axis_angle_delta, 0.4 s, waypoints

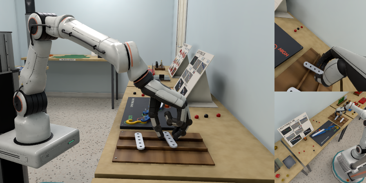R 715 -40 44, 4 2 -100, 87 48 4, 28, tips 22 42 177, 34 91 178, 9 91 178, -14 57 94, -30 55 84. Base. Camera 937 -797 372, -40 89 -24, 91 41 1

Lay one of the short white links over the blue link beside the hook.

position: 1.0 0.3 -1.8; rotation: 0.13 -0.04 0.99 3.5; thumb: 0.0 0.0 0.0; index: 0.0 0.0 0.0; middle: 0.0 0.0 0.0; ring: 0.0 0.0 0.0; little: 0.0 0.0 0.0
base: 0.0 0.0 0.0
